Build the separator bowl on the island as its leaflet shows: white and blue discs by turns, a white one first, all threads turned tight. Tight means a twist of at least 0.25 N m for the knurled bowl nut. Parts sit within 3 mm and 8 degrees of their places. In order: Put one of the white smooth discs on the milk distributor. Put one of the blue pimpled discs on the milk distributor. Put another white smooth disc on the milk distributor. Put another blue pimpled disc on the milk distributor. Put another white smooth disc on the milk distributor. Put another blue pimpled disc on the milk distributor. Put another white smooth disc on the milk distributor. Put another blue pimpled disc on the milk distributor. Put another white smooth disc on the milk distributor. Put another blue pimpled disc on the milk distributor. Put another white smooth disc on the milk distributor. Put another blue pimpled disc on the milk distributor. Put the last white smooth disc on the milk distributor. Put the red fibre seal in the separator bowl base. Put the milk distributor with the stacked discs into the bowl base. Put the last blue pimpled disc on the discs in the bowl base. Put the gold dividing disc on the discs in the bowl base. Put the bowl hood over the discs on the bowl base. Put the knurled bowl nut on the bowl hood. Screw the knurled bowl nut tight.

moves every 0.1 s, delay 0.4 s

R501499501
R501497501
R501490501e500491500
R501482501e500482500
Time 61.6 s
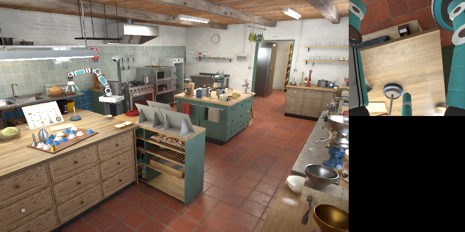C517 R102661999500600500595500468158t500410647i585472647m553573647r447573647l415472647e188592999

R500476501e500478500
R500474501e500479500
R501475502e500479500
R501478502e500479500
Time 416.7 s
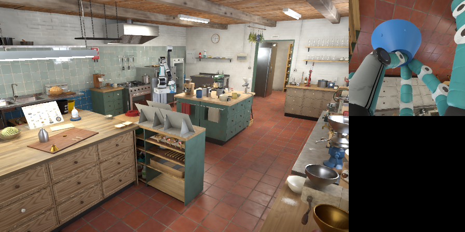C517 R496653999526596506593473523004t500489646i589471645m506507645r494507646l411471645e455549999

B477486502
B480488502
B483490502
B486491502
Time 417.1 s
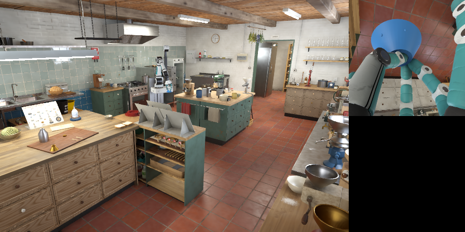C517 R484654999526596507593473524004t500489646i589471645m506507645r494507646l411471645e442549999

B488493501
B491495501
B494496501
B496498500
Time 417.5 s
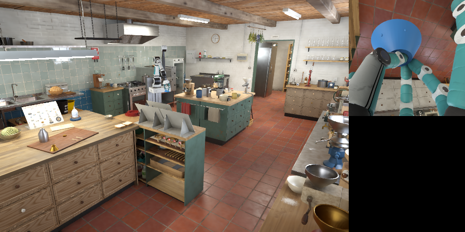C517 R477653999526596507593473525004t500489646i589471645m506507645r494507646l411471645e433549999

hold
B498498501
B496496502
B494495502
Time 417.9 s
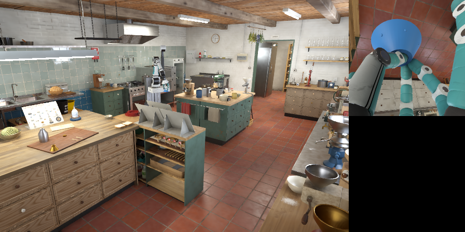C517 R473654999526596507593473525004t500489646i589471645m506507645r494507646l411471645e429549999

B491493503
B488491504
B486489505
B484487505
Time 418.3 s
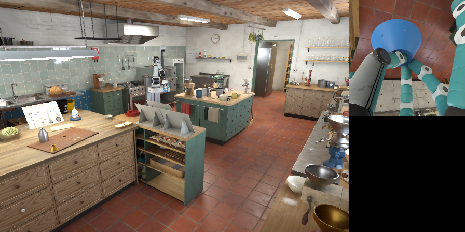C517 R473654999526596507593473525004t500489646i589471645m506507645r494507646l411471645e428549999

B482485506
B480483507
B478482508
B476480509
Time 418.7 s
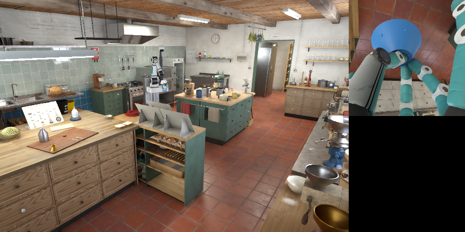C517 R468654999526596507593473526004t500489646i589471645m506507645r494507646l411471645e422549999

B473478509
B471477510
B470475511
B468473511
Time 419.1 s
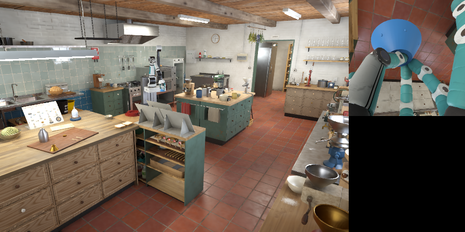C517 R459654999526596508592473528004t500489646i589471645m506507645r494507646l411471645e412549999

B465472512
B464471513
B463469513
B461467513
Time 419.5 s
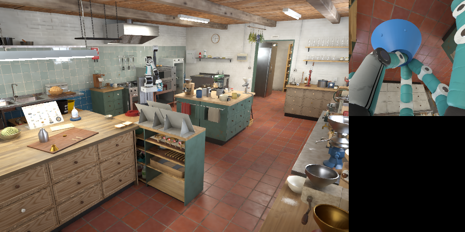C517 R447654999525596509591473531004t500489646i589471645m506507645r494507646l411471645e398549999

B459466514
B457465515
B456464516
B455463516
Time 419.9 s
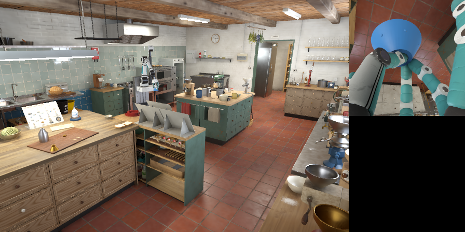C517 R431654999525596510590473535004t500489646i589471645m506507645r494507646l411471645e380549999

B454462516
B453460516
B452459517
B451459518
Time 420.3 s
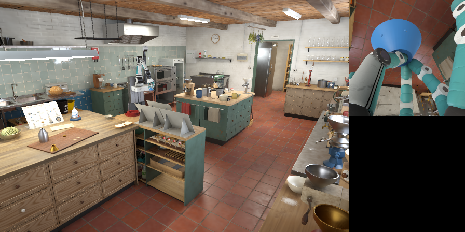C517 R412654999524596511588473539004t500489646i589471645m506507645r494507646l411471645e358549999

B450459518
B449458518
B448457518
B448457518
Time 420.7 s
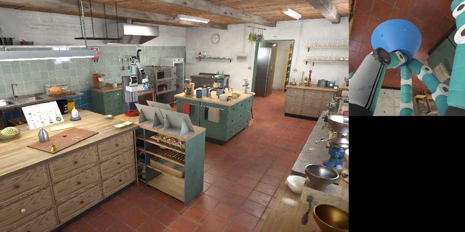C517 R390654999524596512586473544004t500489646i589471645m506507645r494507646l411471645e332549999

B448456518
B447456519
B447456519
B447456518
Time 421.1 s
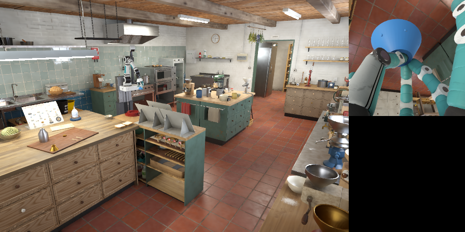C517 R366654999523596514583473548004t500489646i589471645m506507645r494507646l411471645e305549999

B446455519
B446455519
B447456519
B447456518
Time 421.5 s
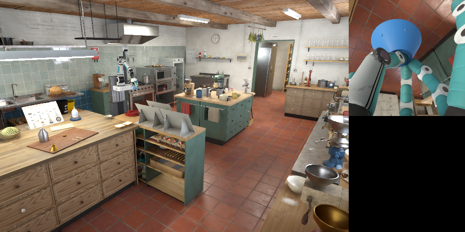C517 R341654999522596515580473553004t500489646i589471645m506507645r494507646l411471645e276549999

B447456518
B448457518
B449457518
B449457518
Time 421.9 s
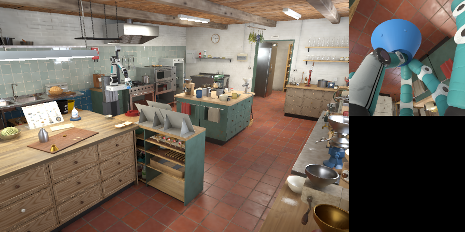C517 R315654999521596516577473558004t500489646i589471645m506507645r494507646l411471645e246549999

B450458518
Rt499506497m498493496 B451459518
B451460517
B452461517
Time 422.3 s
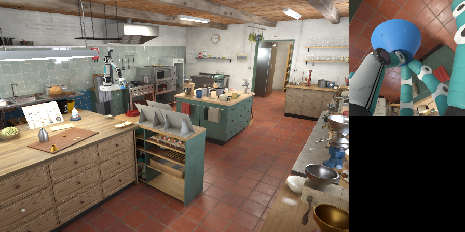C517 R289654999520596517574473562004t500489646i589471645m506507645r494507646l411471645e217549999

Rt499507497r501496498 B454461516
B455462516
B456464516
Rt499507496 B457465515
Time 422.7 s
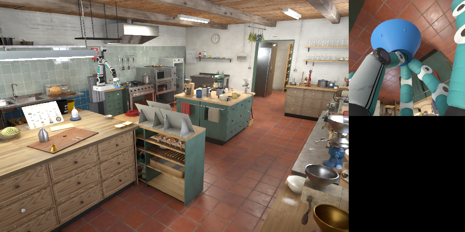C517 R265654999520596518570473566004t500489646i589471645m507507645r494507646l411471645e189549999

B459466514
B460467514
B462469513
B464470513
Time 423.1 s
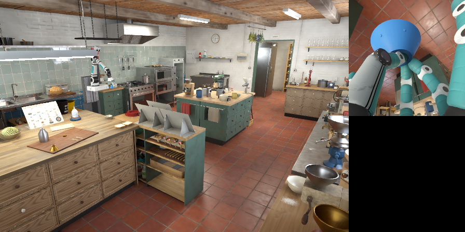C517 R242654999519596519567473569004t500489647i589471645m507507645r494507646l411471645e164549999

B465471512
B467473511
B469475511
B471476510
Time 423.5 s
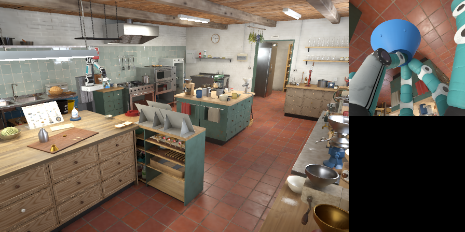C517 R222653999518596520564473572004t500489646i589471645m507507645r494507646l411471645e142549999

Rt499507496m497495497 B473478509
B475480509
B477481508
B479483507
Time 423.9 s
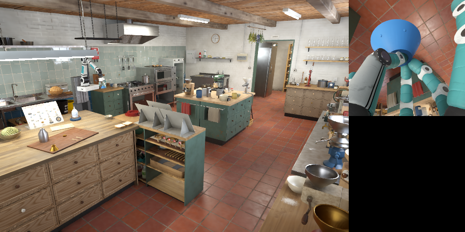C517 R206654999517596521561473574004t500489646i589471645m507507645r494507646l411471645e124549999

B482485507
B484487506
B486488505
B488490504
